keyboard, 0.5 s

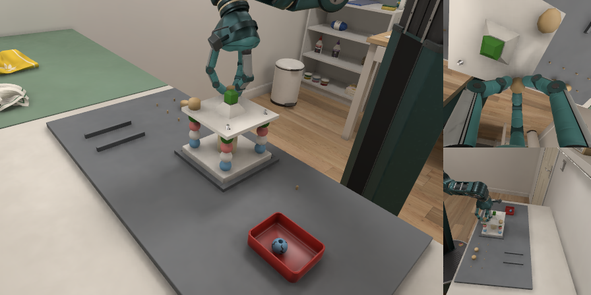R 37 274 650, 0 100 0, -55 0 84, 22, tips 0 -18 152, 16 9 152, -17 10 152. Base. Camera 429, 3 56 83, 100 -5 0

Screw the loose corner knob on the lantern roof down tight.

> r1 w1 e2 x16 thumb 0 1 0 index -1 0 0 middle 1 -1 0
